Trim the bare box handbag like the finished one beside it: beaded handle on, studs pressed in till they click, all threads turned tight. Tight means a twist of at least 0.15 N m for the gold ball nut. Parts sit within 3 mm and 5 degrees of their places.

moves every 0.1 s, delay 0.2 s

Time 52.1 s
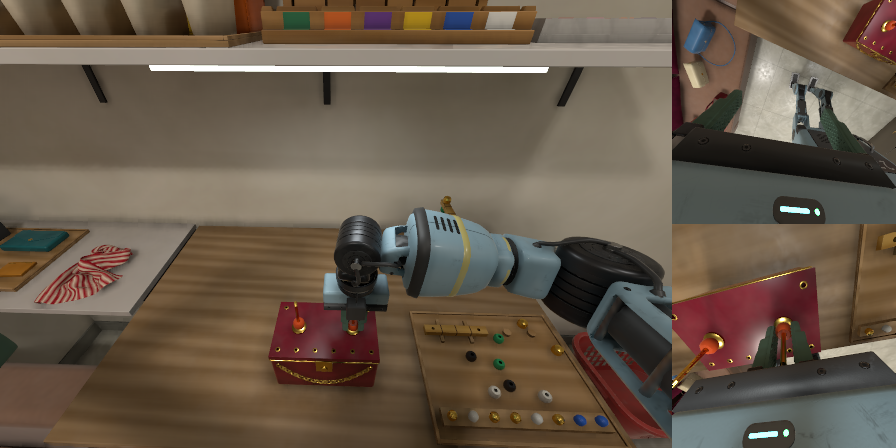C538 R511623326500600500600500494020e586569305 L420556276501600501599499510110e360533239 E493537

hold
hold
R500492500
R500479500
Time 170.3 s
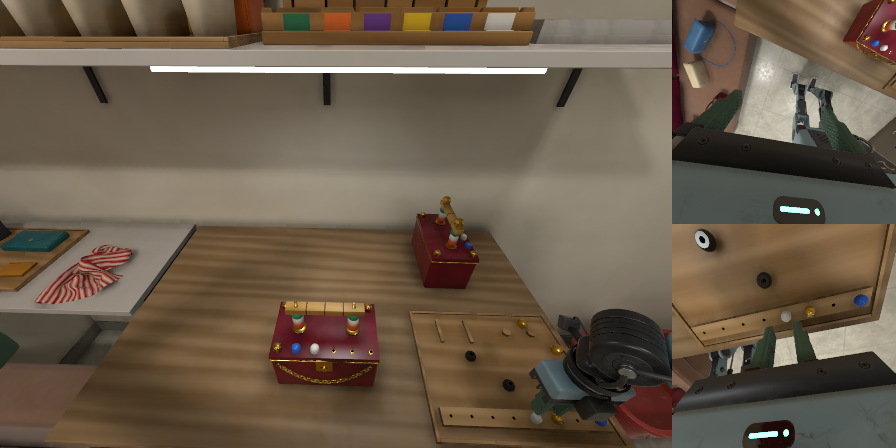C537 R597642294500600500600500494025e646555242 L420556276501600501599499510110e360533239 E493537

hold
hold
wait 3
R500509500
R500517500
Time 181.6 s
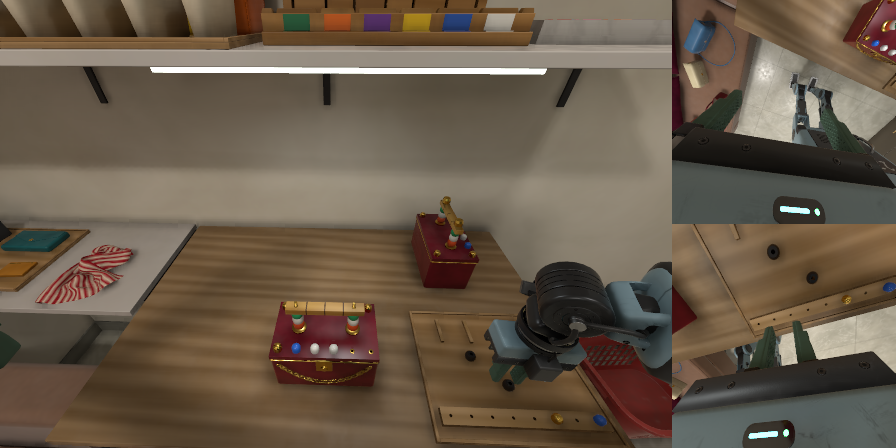C537 R582627301500600500599500486025e643557252 L420556276501600501599499510110e360533239 E493537

R550512492501501500500
R550513492501502500500
R549513492
R544512493500501500500e502492479
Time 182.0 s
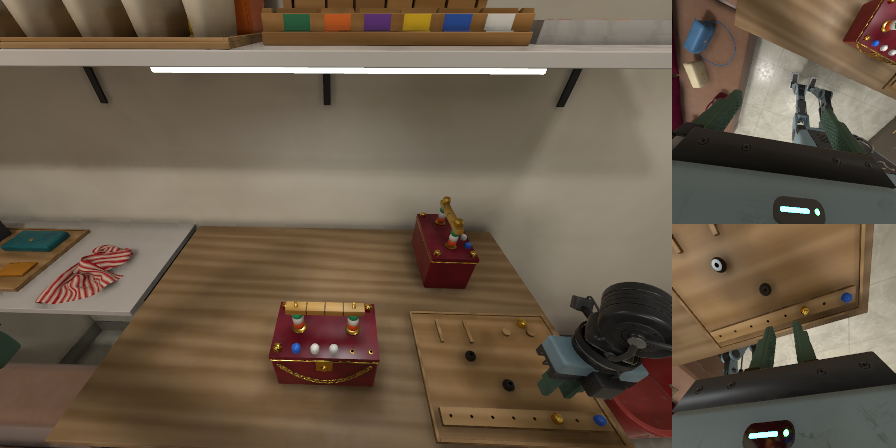C538 R604633297500600501599500484025e647550236 L420556276501600501599499510110e360533239 E493537

R539512494500501500500e501495484
R531511495500501499500e500498491
R523511495
R514510498
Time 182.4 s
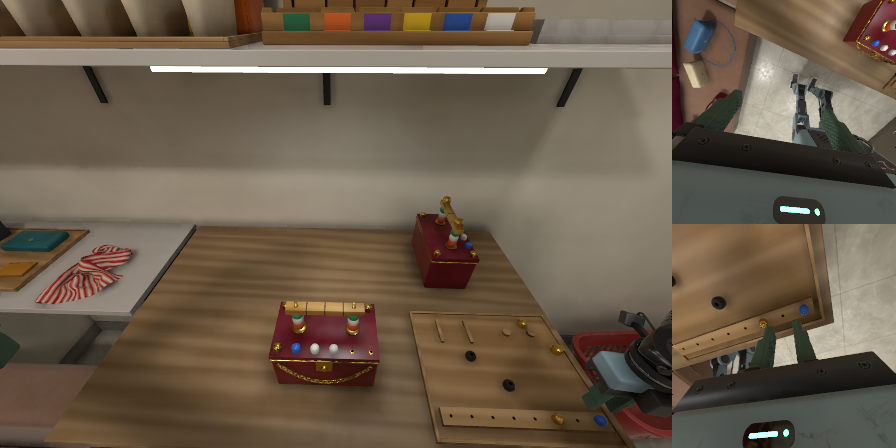C537 R623638293500600501598500482025e647547228 L420556276501600501599499510110e360533239 E493537

R506508499
R501506500
R500502500
hold
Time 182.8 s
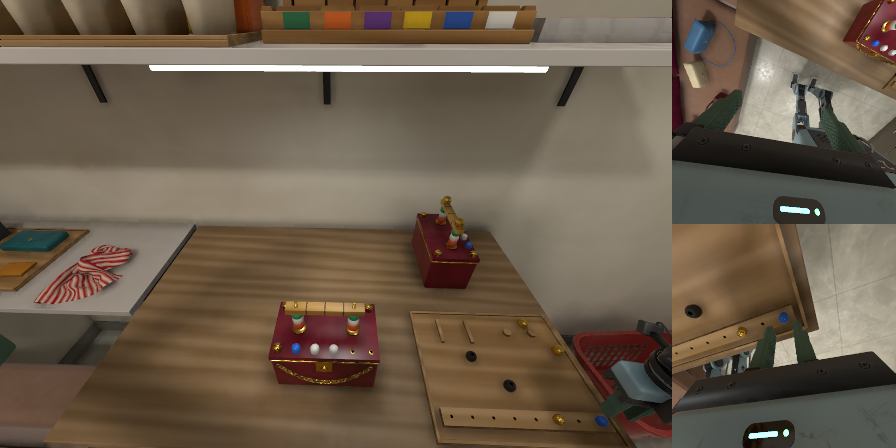C538 R628642292500600500598500482025e647547228 L420556276501600501599499510110e360533239 E493537

hold
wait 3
R500509500
R500517500
R499519501
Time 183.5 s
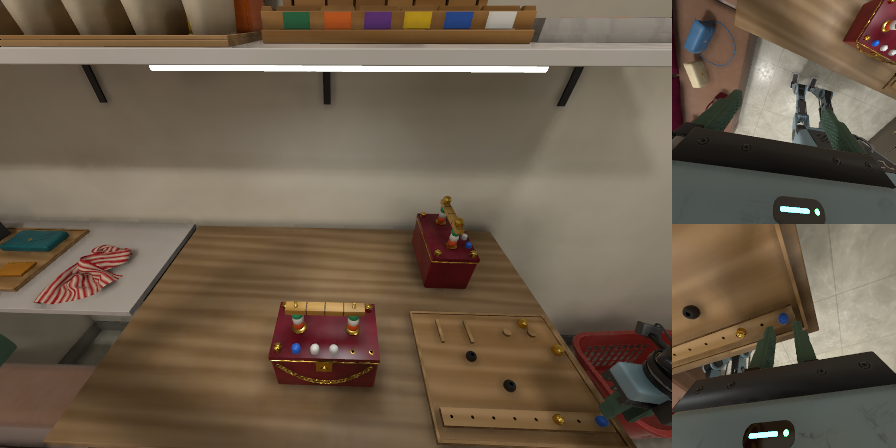C538 R628643292500600501598500482025e647548229 L420556276501600501599499510110e361533239 E493537

R500517500
R500514499
R500509500
R500504500
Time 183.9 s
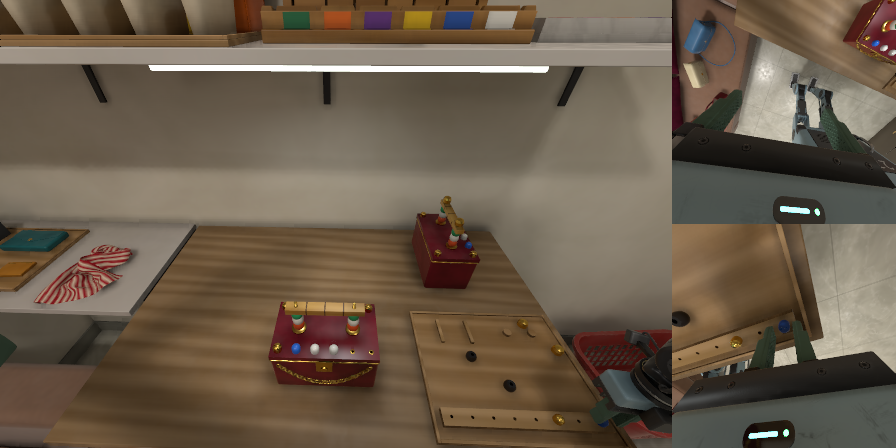C538 R628651292500600500598500482025e647550232 L420556276501600501599499510110e360533239 E493537

hold
hold
R500500500500500501475
hold
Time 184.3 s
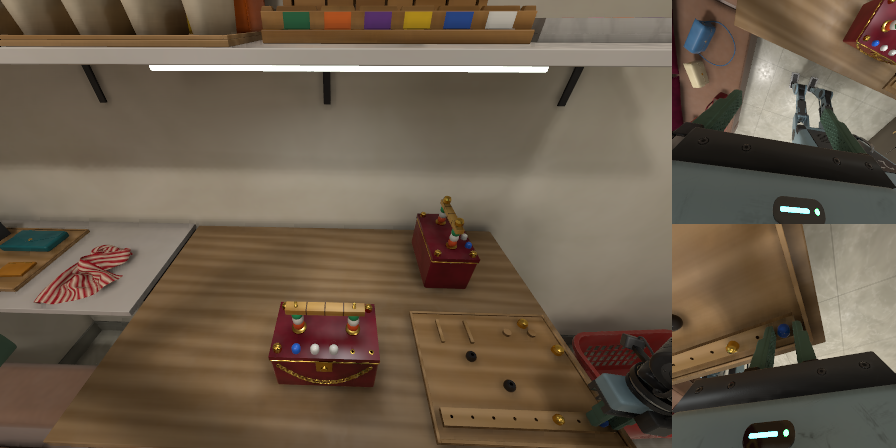C538 R628652292500600500598500482025e647550233 L420556276501600501599499510110e361533239 E493537

hold
hold
R500498500
R500488500
R498477501
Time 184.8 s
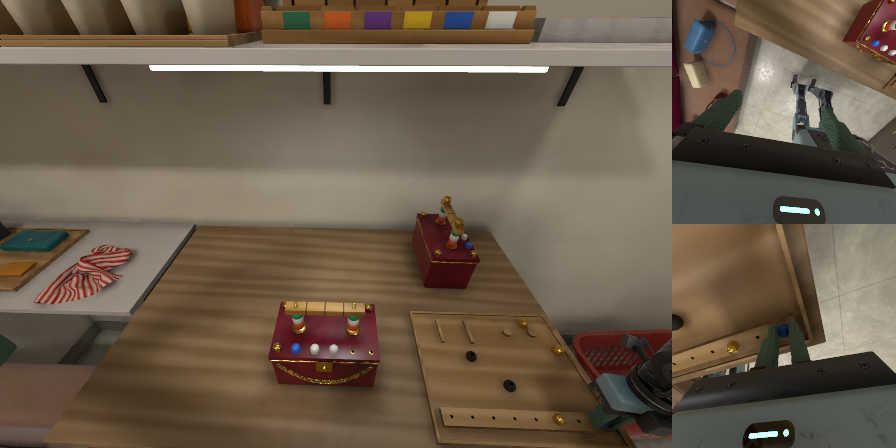C538 R628652292500600500598501482016e647550233 L420556276501600501599499510110e361533239 E493537

R490474502
R479476504
R467479506500499500500
R457482508
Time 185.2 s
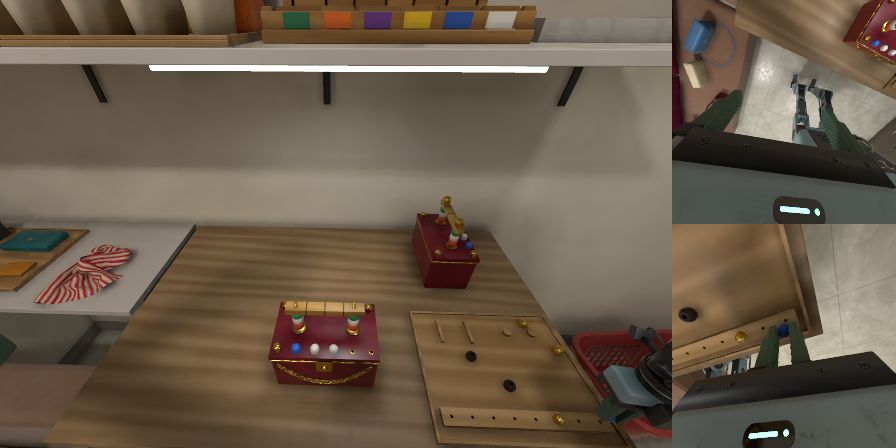C537 R625643292500600501598500482016e647548230 L420556276501600501599499510110e360533239 E493537

R452485509500498500500
R451488508499498500500
R450489508499498500500
R450489509
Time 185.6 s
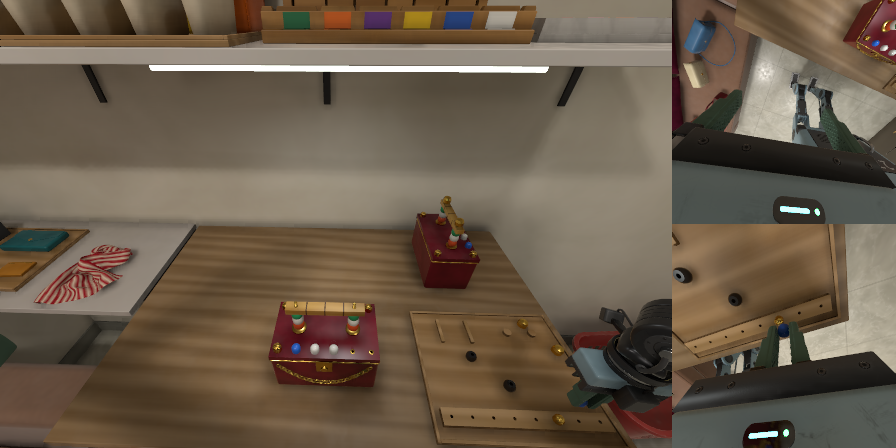C538 R606635296500600501599500484016e646552238 L420556276501600501599499510110e361533239 E493537

R450489509500499501500e488513538
R450489508500498501500
R451488508500498500500
R450490508500498500500
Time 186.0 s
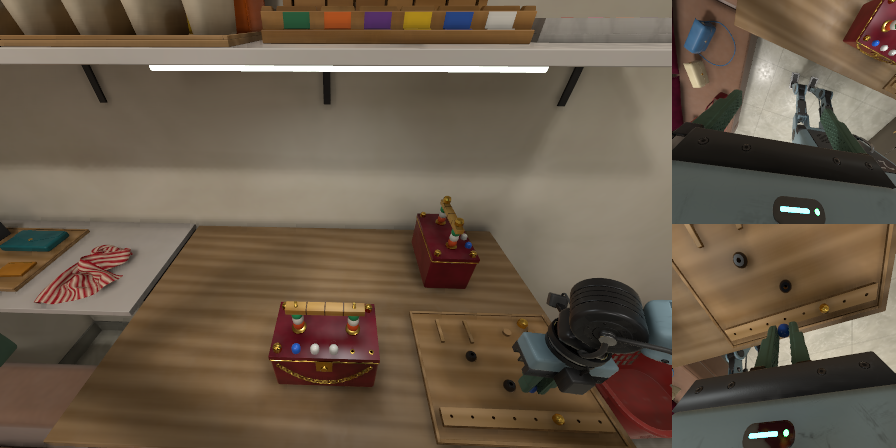C538 R583630301500600500599500486016e642559255 L420556276500600501599499510110e360533239 E493537

R450488509
R451488509500498500500
R451489509e465506543
R450489508500499501500
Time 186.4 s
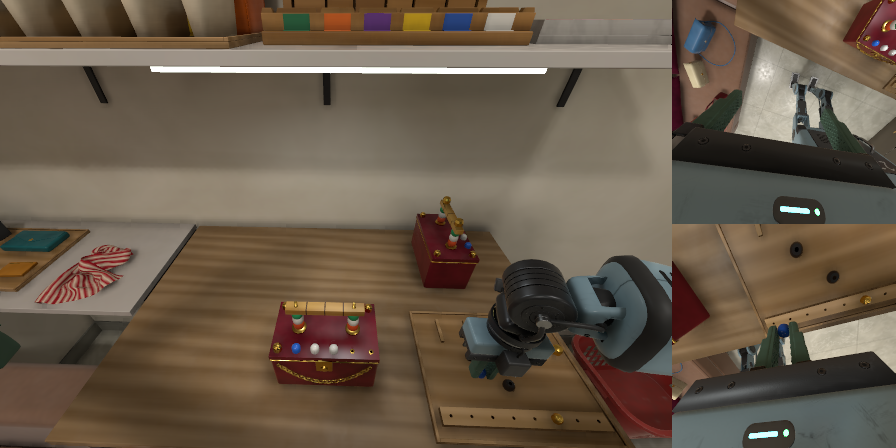C538 R561625305500600501599500489016e630565275 L420556276500600501599499510110e360533239 E493537

R450489508500498501500
R451489509500498500500
R451489509
R451491509500499500500
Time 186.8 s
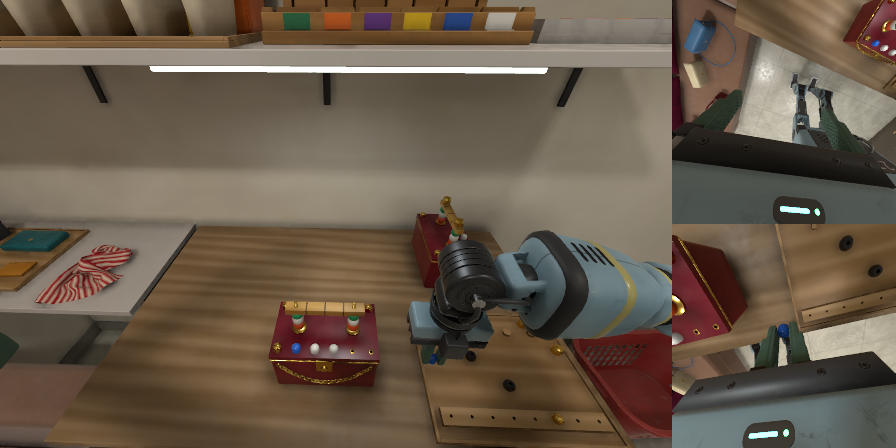C538 R539620309500600500600500492016e612567292 L420556276500600501599500510110e360533239 E493537

R455494508500498501500
R461496507
R469500505
R477505504500499500500
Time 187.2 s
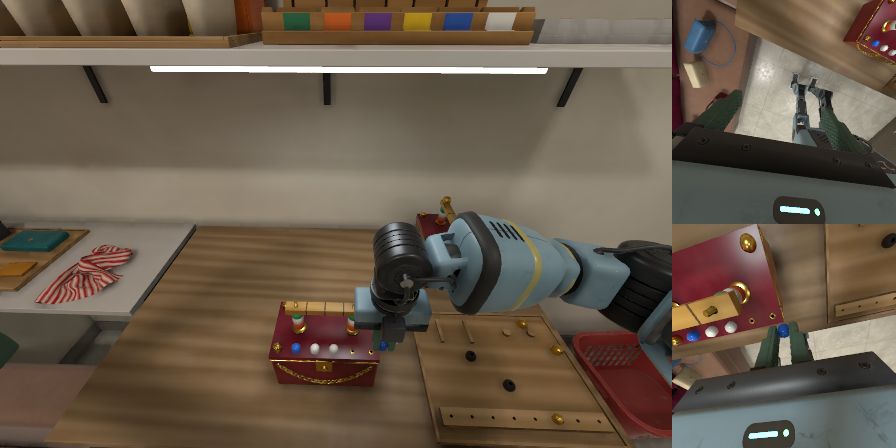C538 R519616313499600500600501494016e594567302 L420556276500600501599499510110e361533239 E493537

R487508502
R495508500
R499505500
hold
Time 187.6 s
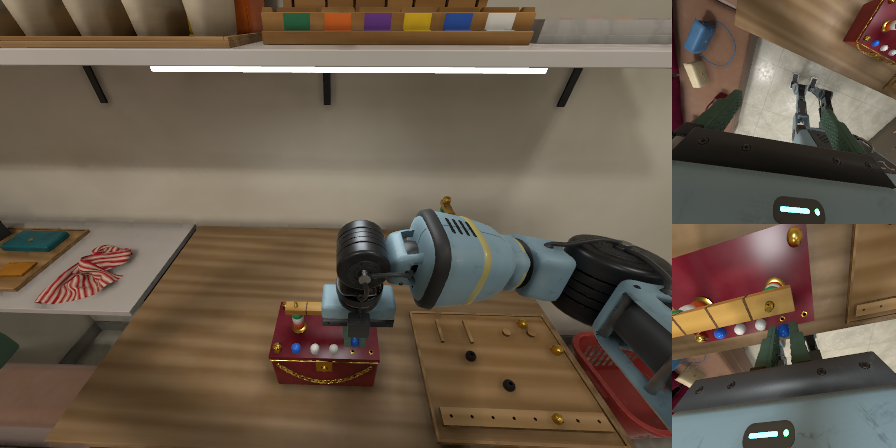C538 R510619314500600500600500495016e587569304 L420556276501600501599499510110e361533239 E493537

hold
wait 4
R500504500
R500508501
R500509501
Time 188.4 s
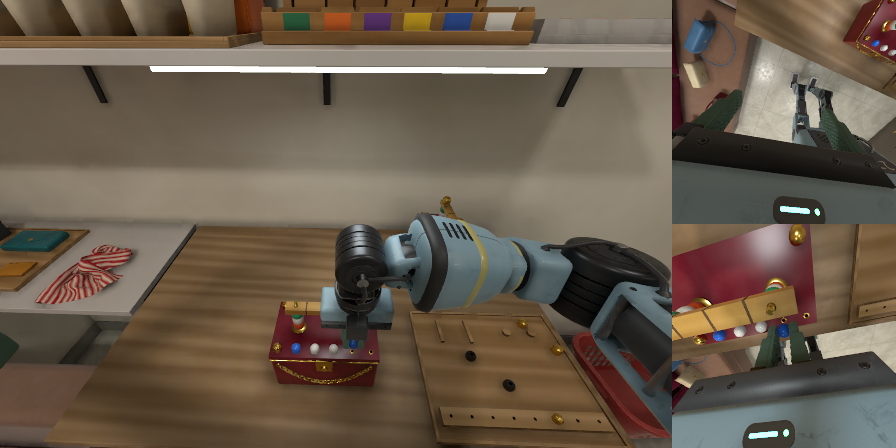C538 R510619314499600500600501494016e587570304 L420556276501600501599499510110e360533239 E493537

R500508500
R500507499
R500506500
R500505500
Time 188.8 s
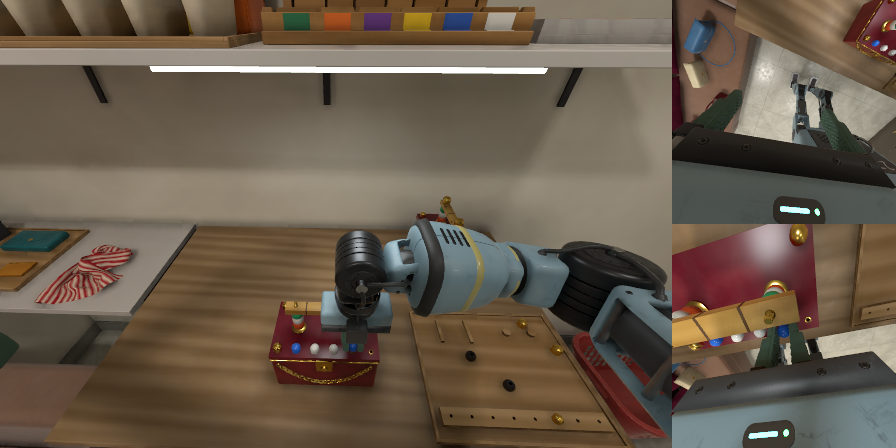C538 R510623315499600500600501494016e587571304 L420556276501600501599499510110e360533239 E493537

R500504500
hold
hold
hold
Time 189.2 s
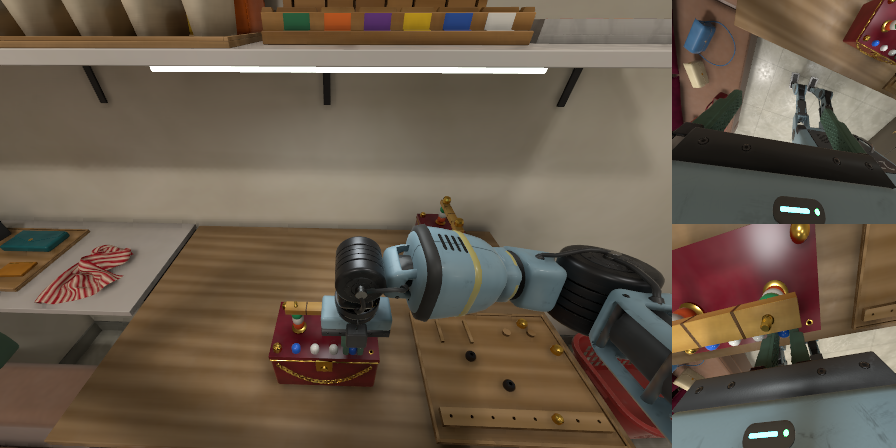C538 R510625315499600500600501494016e587572304 L420556276501600501599499510110e360533239 E493537

R500500500500500500510
R500500500500500500508
hold
hold
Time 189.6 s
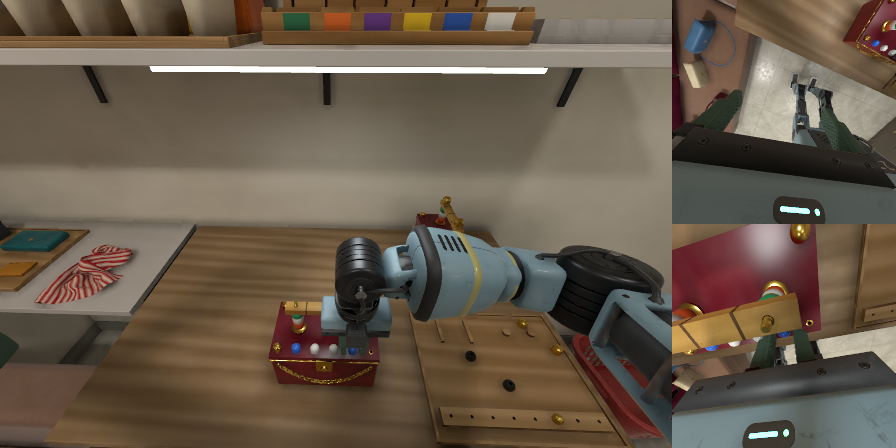C538 R510625315499600500600501494025e587572304 L420556276501600501599499510110e360533239 E493537

R500498500
R500493500
R500491500
R500492501
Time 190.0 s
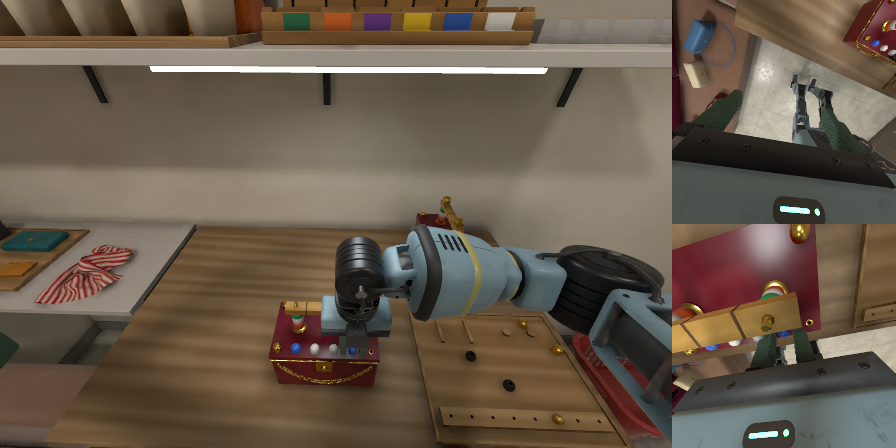C538 R510624314499600500600501494024e587572304 L420556276501600501599499510110e360533239 E493537

R500495501
R500498500
hold
hold
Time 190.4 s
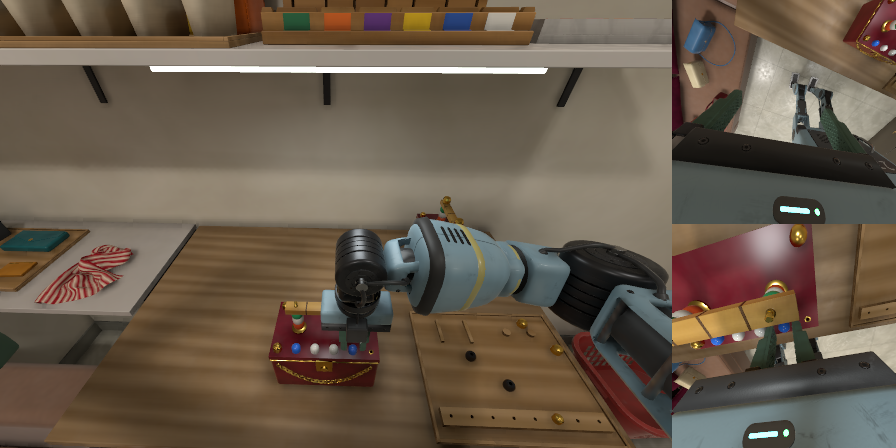C538 R510622315499600500600501494024e587570304 L420556276501600501599499510110e360533239 E493537

R500500500500500500476
hold
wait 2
R500501500
R500503500
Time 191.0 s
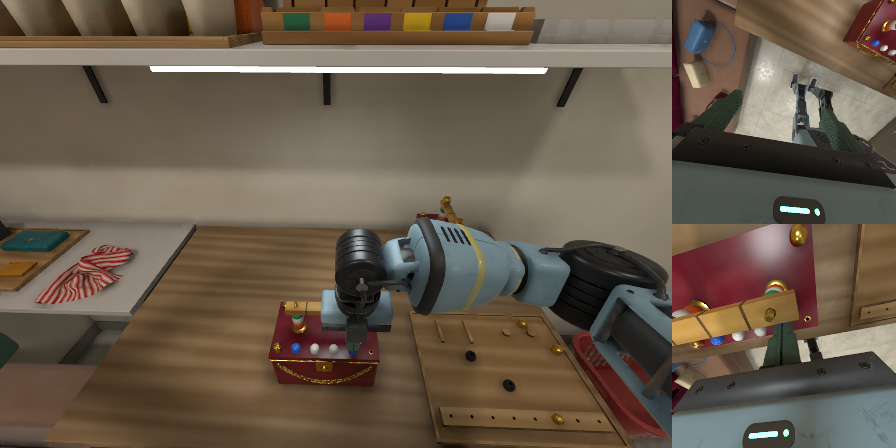C538 R510622315499600500600501494000e587570304 L420556276501600501599499510110e360533239 E493537

R500506500
R500508500
R500509499
R500512499
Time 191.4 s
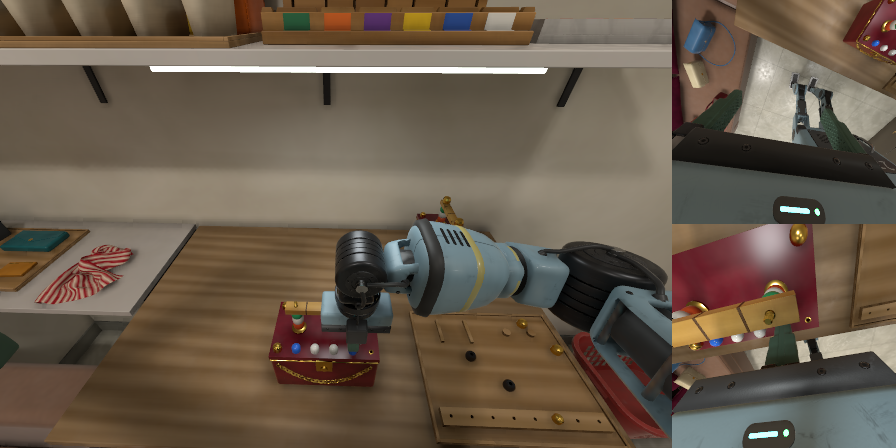C537 R510623315499600500600501494000e587571304 L420556276501600501599499510110e360533239 E493537

R500513500
R501513500
hold
R501509500
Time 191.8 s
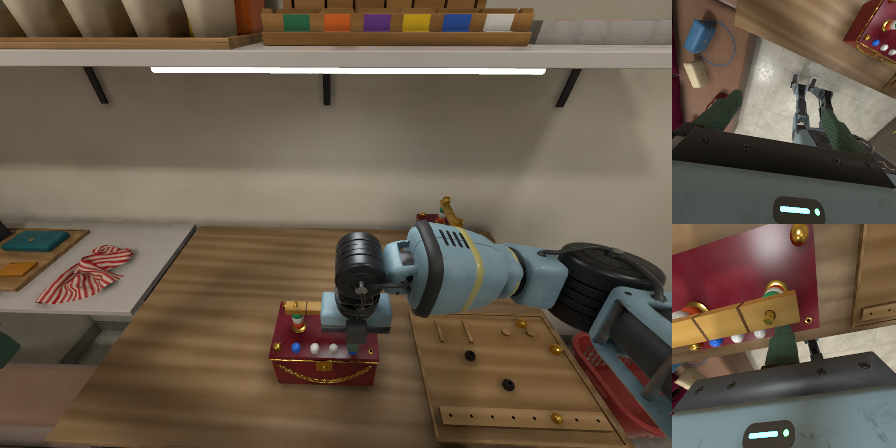C537 R510623315499600500600501494000e587571304 L420556276501600501599499510110e360533239 E493537

R500505500
R500500500
R500497500
R500496500
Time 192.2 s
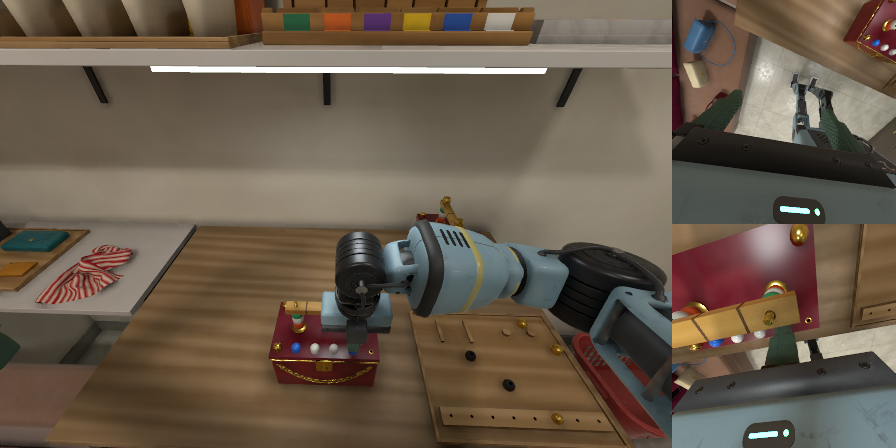C537 R510623315499600500600501494000e587571304 L420556276501600500599499510110e360533239 E493537

hold
hold
hold
R504491499500500500525
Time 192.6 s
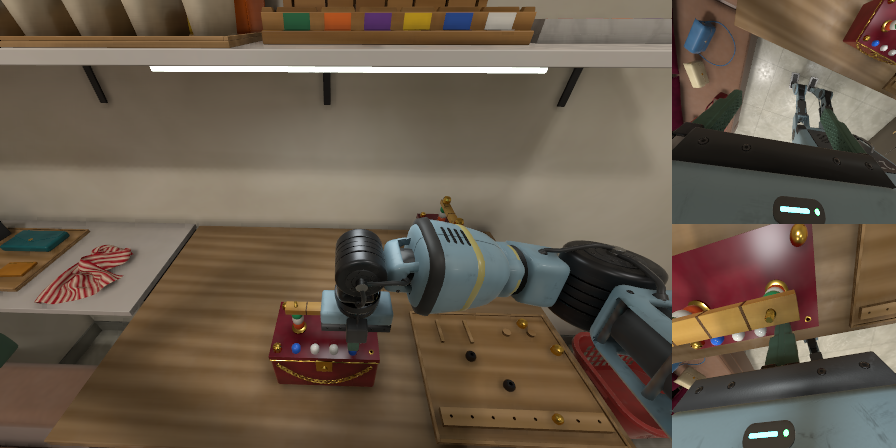C537 R510622315499600500600501494000e587570304 L420556276501600501599499510110e360533239 E493537

R511482498e510487500
R522483495
R533489493
R542496492
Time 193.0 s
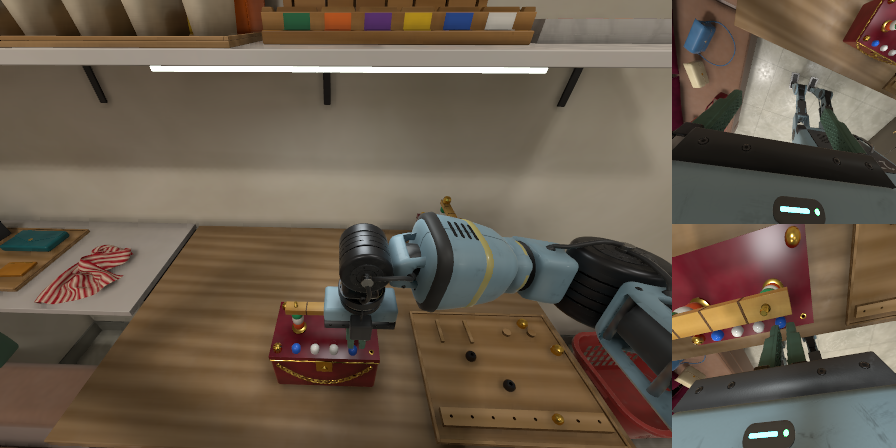C538 R513617314499600500600501495023e592567303 L420556276501600501599499510110e361533239 E493537

R548502491
R549508490
R549510489
R548512490
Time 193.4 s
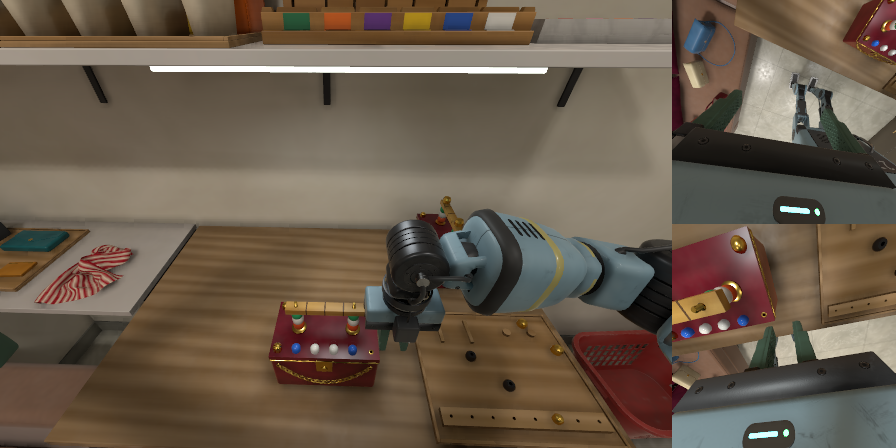C538 R532616310499600500600501495025e611566293 L420556276501600501599499510110e360533239 E493537

R548514490
R548515490
R547515490
R547515490
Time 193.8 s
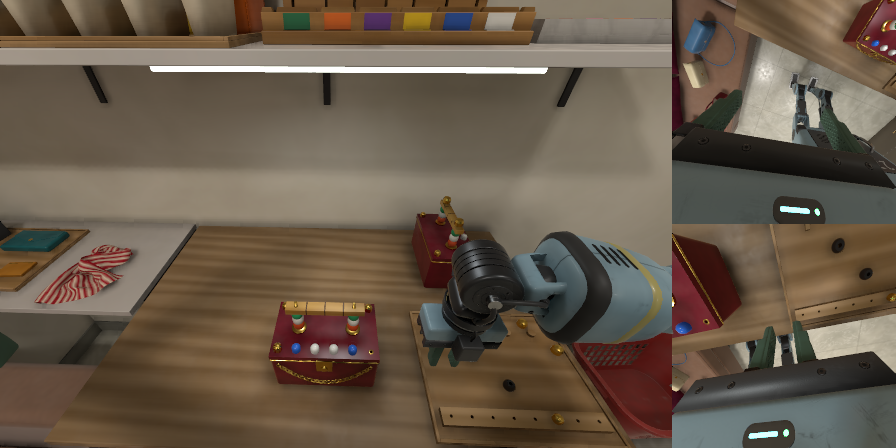C538 R554622305499600500600501495025e629565276 L420556276501600501599499510110e360533239 E493537

R548515491
R548515491
R547515490
R547515490
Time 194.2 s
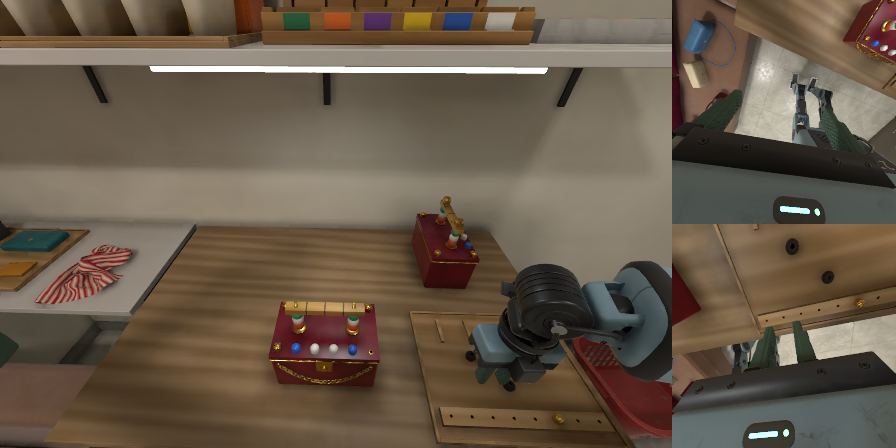C538 R575628300499600500600501495025e641560257 L420556276501600501599499510110e360533239 E493537

R546515491
R541515492
R536514493
R528513494
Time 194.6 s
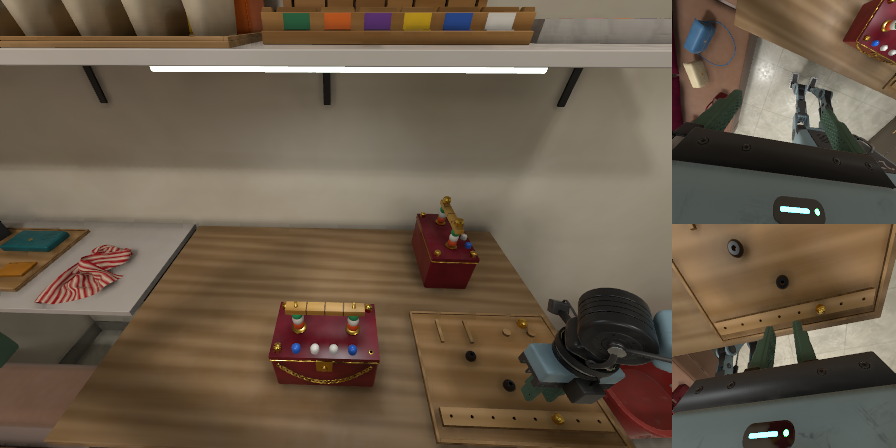C537 R596635296500600500600500495025e646554241 L420556276501600501599499510110e360533239 E493537

R521512496501501499500
R513511498
R505508499500500500500
R501505500
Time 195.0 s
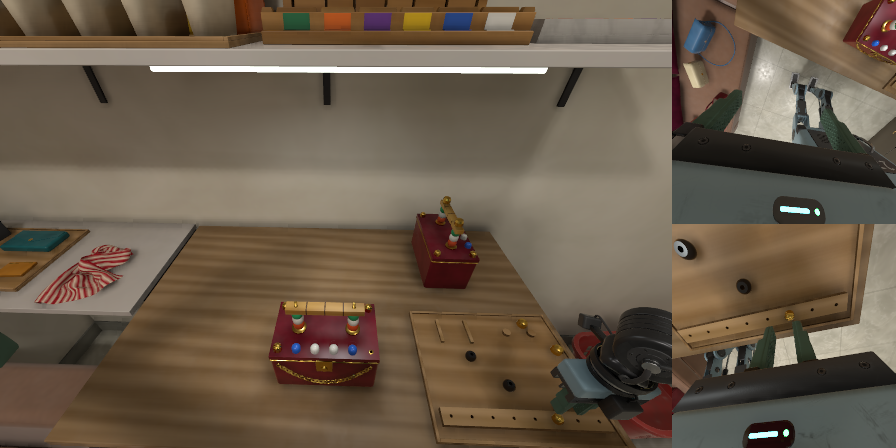C538 R607641293500600501600500494025e647551236 L420556276501600501599499510110e360533239 E493537

hold
hold
hold
hold
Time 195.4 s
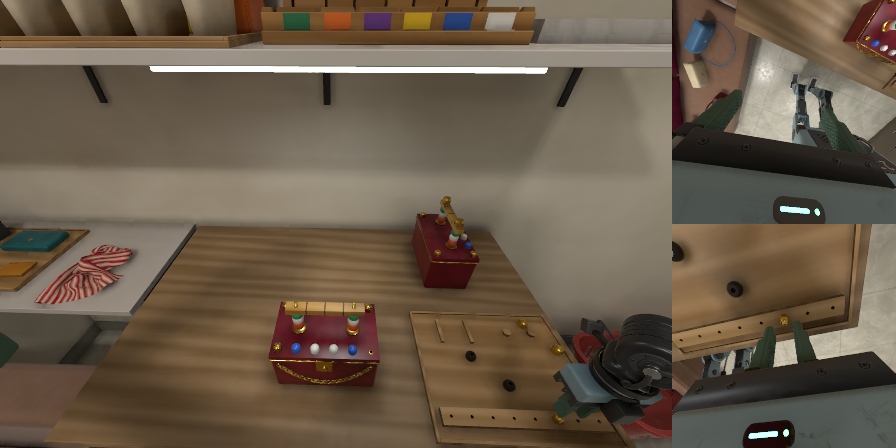C538 R608643293500600500600500494025e647552236 L420556276501600501599499510110e360533239 E493537

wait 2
R500508499
R500517499
R500519500
R500517500
R499513499
